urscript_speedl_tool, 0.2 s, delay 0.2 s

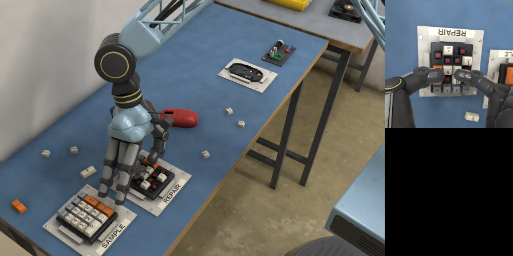R -99 741 602, 18 95 -25, -56 -11 -82, 15, tips 0 -19 156, 30 124 157, 0 19 160, -30 118 163. Base. Camera 780, 1 71 70, 100 -1 0

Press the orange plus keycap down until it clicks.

speedl(in_tool([0.003, -0.003, 0.004, 0.00, 0.00, 0.00]), a=5)
rq_move(224)
set_thumb([0.000, -0.006, 0.012])
set_index([0.000, 0.000, 0.000])
set_middle([0.000, 0.000, 0.000])
set_ring([0.000, 0.016, -0.009])
set_base([0.000, 0.000, 0.00])
